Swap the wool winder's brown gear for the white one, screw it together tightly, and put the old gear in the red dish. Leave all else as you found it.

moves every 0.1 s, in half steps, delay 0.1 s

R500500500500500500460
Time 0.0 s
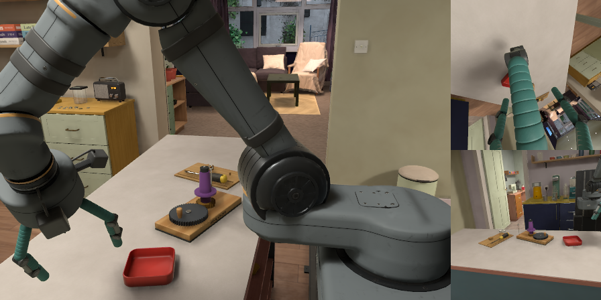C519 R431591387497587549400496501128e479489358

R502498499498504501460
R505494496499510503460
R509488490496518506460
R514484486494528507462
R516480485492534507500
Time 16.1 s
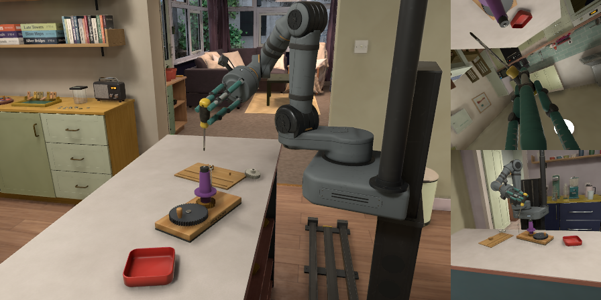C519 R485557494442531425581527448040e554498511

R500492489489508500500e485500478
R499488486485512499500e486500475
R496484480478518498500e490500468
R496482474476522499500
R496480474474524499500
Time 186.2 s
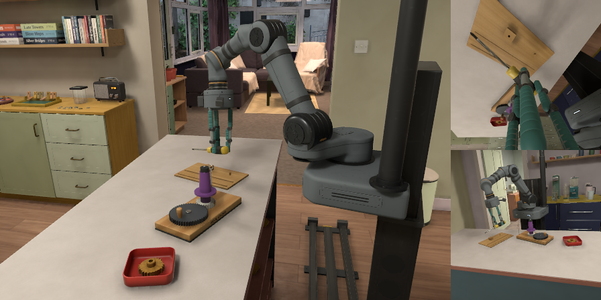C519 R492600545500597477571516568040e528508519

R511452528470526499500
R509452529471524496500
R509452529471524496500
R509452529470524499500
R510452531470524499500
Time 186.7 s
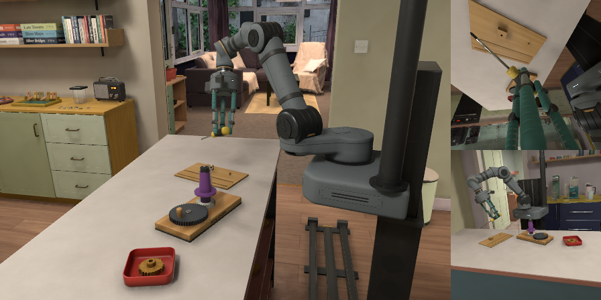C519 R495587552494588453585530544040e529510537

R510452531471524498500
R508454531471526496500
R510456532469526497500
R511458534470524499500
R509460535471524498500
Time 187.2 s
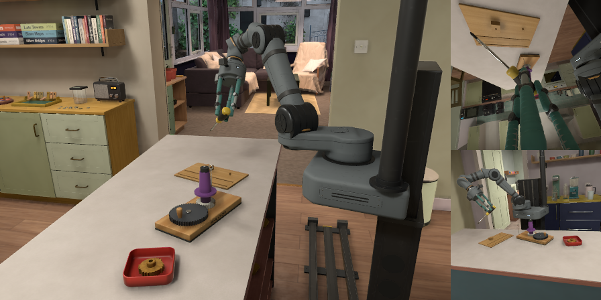C519 R498574561482572434592536514040e534512555

R507466529473522498500
R507474523476520499500
R505478519474522499500e531502542
R505480519471524498500e535500540
R506480521471524498500e534500538
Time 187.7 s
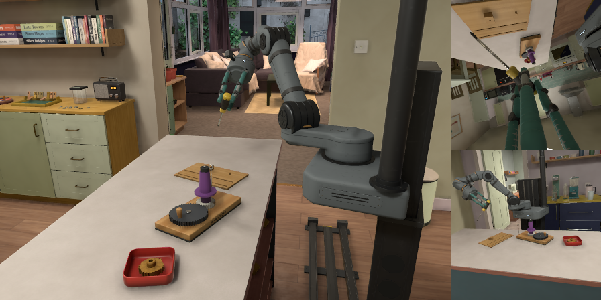C519 R500565568467555423593535486040e541514569

R504478522471524498500e535500534
R504478522471524498500e536502531
R507480523471524498500e537502529
R508480525471524498500e535500525
R506480526473524498500e534500521
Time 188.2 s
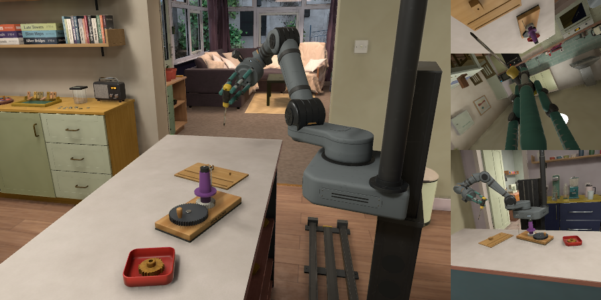C519 R501560574450534420586526457040e551514578

R505482524473524498500e533500517
R506482526471524498500e532500516
R506482528471524498500e529500514
R506484526473522498500e525500510
R505486519480518497500
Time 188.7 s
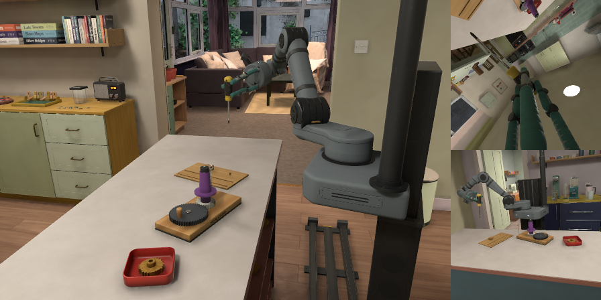C519 R503554581433514427574510433040e560514583

R503490514487512499500
hold
hold
R500500500500500500500
hold
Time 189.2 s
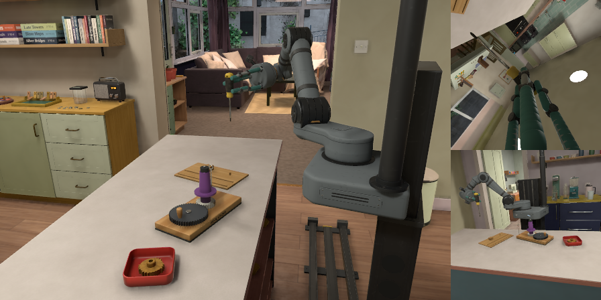C519 R504552584426507433567501426040e562514584

B500501500
B499505500
B497513500
B495523500
B493533500
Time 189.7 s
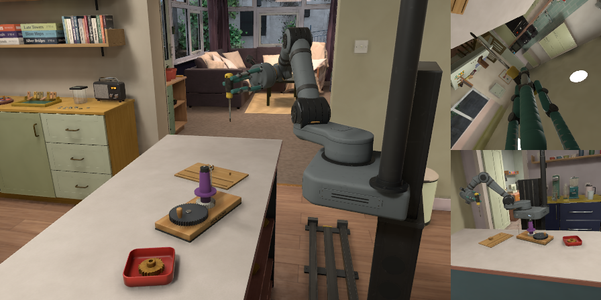C519 R503552582426507433567501426040e562514581

B490541501
B488548501
B488554500
B487559500
B485563500
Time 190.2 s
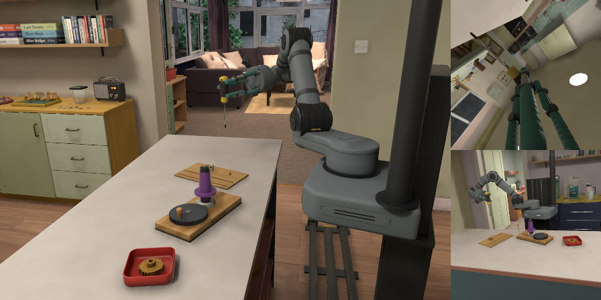C519 R498552559426507433567501426040e557514558

B485566501
B485567501
B484567501
B485565500
B486562500
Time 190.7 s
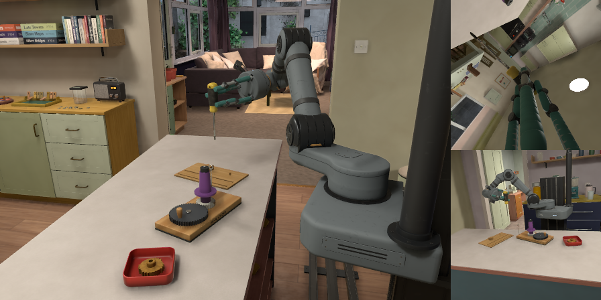C519 R490552523426507433567501426040e548514522

B487557500
B488552501
B490545501
B492538500
B493529500
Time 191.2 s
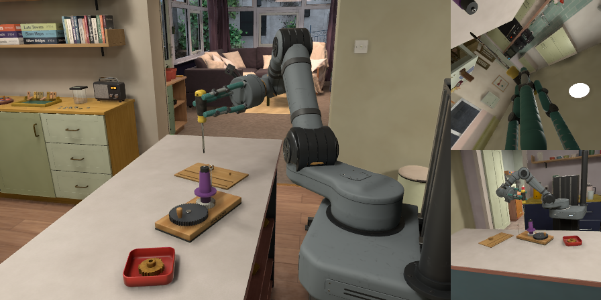C519 R483552492426507433567501426040e541514492

B495520500
B498511500
hold
hold
hold
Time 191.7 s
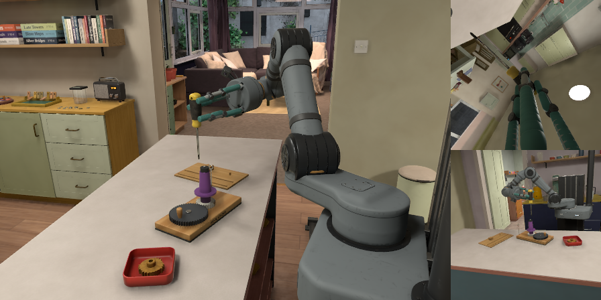C519 R480552483426507433567501426040e539514483

hold
hold
hold
hold
R504506505
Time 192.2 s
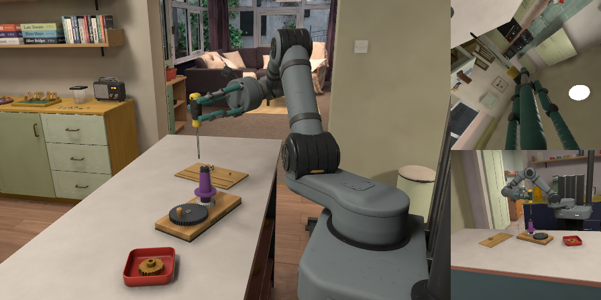C519 R481552483426507433568501426040e539514483

R509512507498500501500
R513518512496502501500
R514520514
R513518510498502501500
R509514507
